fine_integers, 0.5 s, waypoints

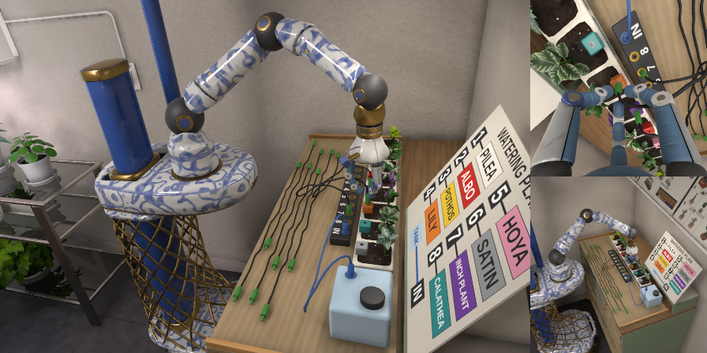R 577 -77 130, 0 -2 -100, -48 88 -2, 20, tips 0 -17 146, 15 9 147, -16 9 147. Base. Camera 622 -910 661, -31 81 -50, 95 29 -11
57735,-7685,13040,7756,-30423,305,1960,0,-1741,14640,1548,911,14683,-1554,915,14660,0,0,0

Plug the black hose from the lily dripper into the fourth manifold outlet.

57781,-7743,14902,7753,-30417,306,3096,0,-2591,14640,2274,1299,14684,-2281,1298,14674,6,3,0
